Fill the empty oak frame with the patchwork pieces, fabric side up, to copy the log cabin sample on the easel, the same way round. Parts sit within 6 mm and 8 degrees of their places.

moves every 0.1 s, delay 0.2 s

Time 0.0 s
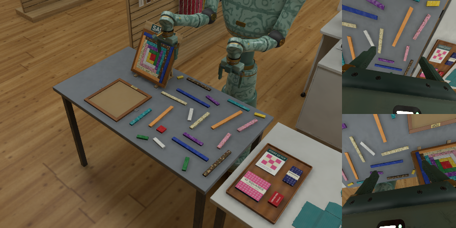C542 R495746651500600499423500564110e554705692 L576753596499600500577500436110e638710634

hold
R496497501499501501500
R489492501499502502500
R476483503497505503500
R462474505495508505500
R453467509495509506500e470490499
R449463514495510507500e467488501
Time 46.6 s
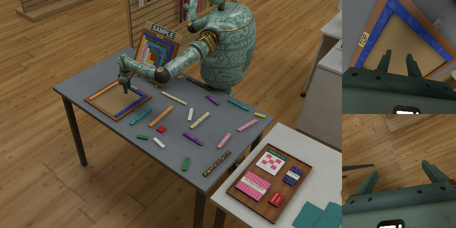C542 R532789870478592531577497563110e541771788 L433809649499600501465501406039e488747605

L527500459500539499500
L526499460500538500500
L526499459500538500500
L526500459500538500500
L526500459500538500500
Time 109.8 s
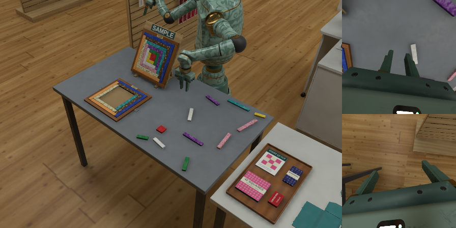C542 R449790892466593516537497593110e497771824 L520794635499600499579500439030e590717634

hold
hold
hold
hold
hold
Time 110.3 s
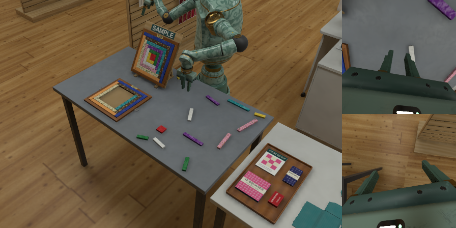C542 R447789891465592516536497593110e495771824 L521794635499600500580500440030e591717635

L508500500
L517500500501503500500
L530499500503511498500
L542500500505519495509
L550502500506526493500e529492514
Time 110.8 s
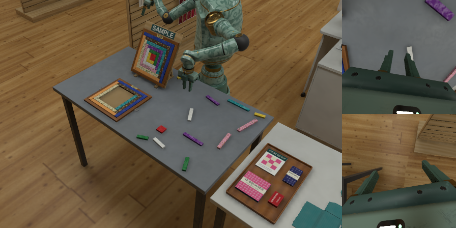C542 R447789891465592516536497593110e495771824 L525794635499600500579501438030e594715636

L554503499506531492500e528495515
L556503499505533491500e527494516
L557504500504533490500e523494516
L556506500503532489500e520495515
L555508499502532489500e520496516
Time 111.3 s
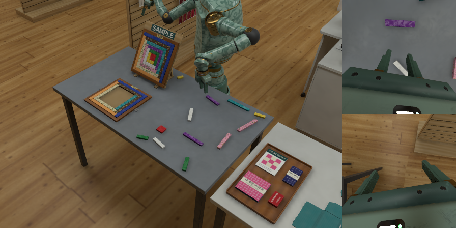C542 R447789891465592516536497593110e495771824 L552796634514599506540500408039e609711644

L555509499500533489500e522497519
L556511499499533489500e524500522
L554513499497532489500e522496522
L552516499496531489500e513487518
L546520499495530491500e502483510
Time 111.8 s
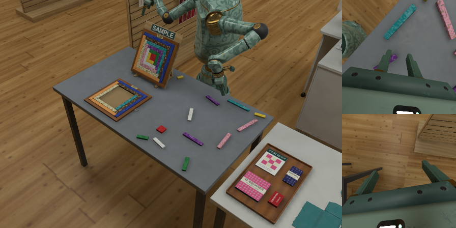C542 R447789891465592516536497593110e495771824 L582801634533594493479500402039e622709655

L537521499495526493500e495486501
L523519500497516495500e490493492
L512515500499507498500e487499488
L504508500e492500492
L501502500
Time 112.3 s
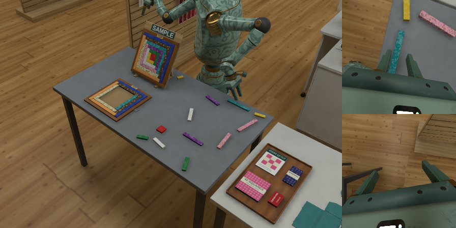C542 R447789891465592516536497593110e495771824 L603811634537587469436500423039e623703658

hold
hold
L500505500e496503495
L500511500499501500500e492506490
L500515500e489508487
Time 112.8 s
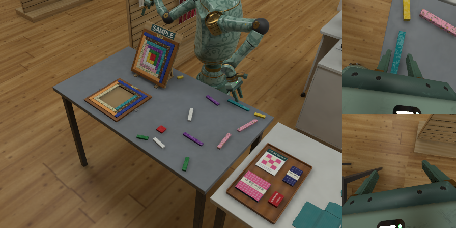C542 R447789891465592516536497593110e495771824 L604813634537587468435500424039e621703656

L500515501e490510488
L500513501e495510492
L500510500
L500506500
L500503500
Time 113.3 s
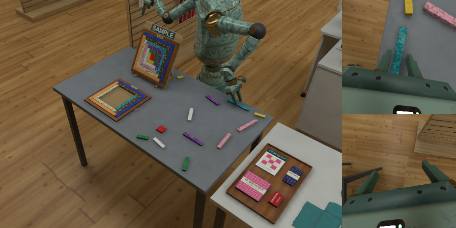C542 R447789891465592516536497593110e495771824 L604821634537587467434499425039e617708650

L500501500
hold
L500500500500500500473
hold
hold
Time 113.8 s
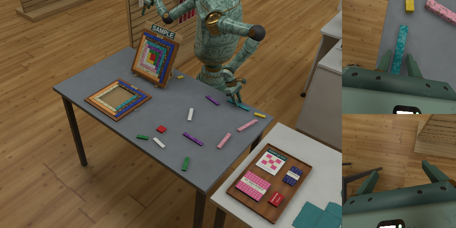C542 R447789891465592516536497593110e495771824 L604823634537587467434499425039e616710649

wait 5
L501500501
hold
hold
hold
L500492500
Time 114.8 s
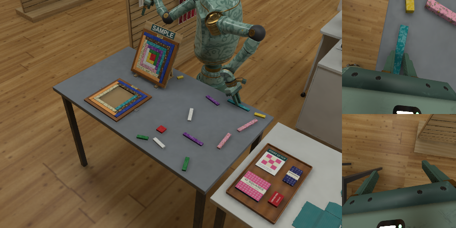C542 R447789891465592516536497593110e495771824 L604823634537587467434499425020e616710649

L498483500e496482503
L487475500500498500500e488476499
L473472498500495500500
L458478497500486500500
L447486497500478500500e470509478
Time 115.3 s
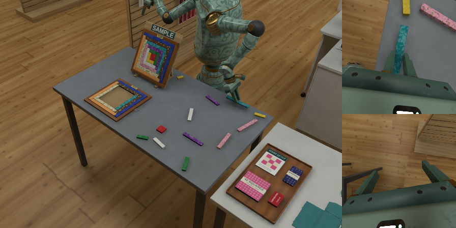C542 R447789891465592516536497593110e495771824 L600814634537587468436499423020e614703650

L441494499500473500500e464520473
L440499500500470501500e462524474
L440500502500468501500e463527478
L439500503500468501500
L439500503500468501500
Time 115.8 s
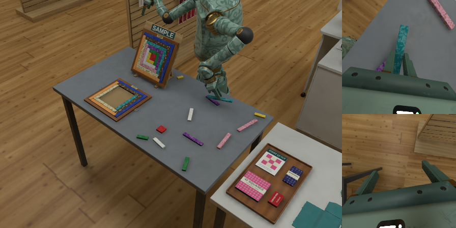C542 R447789890465592516536497593110e495771824 L567809633548587491483499401020e593711637

L440500504500468501500
L440500506500469501500
L440500507500468501500
L440500508500468501500
L439500509500468501500
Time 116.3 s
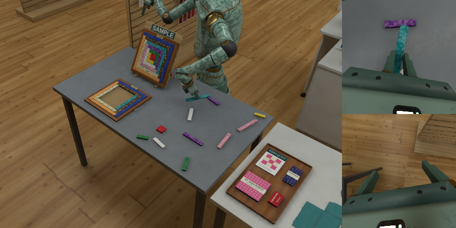C542 R447789891465592516536497593110e495771824 L537809635545588518537500407020e577723632

L440500510499467501500
L439500511499467501500e469519505
L439500512499467501500e468514506
L439500513499467501500
L440500514499467501500
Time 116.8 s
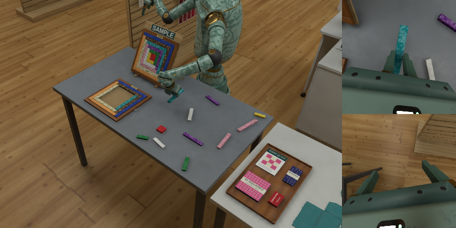C542 R447789891465592516536497593110e495771824 L500809642523587543588500452020e555739633

L440500515498466501500
L440499516498466501500
L440499517498467501500
L441500518498467502500
L442500519498467502500
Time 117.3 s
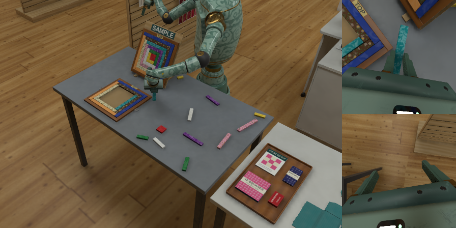C542 R447789891465592516536497593110e495771824 L470809650497588548600499507020e542744637

L442500519499467501500
L443501520499468501500
L447504520498471501500e471500520
L453507518498477501500e470499523
L467509512498487502500
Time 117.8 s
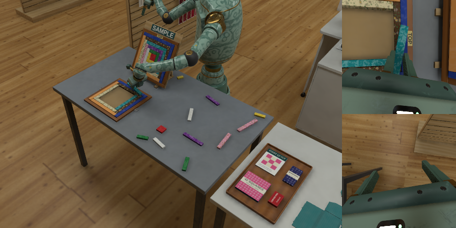C542 R447789891465592516536497593110e495771824 L439809661471588538577498563020e527747646

L482510507498495502500
L493506502
hold
hold
hold
